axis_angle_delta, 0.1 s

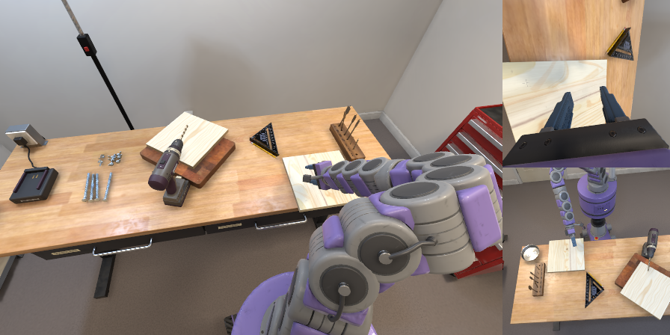R 480 -311 1007, 67 -1 -74, 74 1 67, 50. Base. Camera 44 110 1733, 59 -22 -78, -35 -94 0

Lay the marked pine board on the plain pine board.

position: -0.8 -3.6 -1.4; rotation: -0.02 -0.68 -0.73 6.9; gripper: 4.7
base: 0.0 0.0 0.0
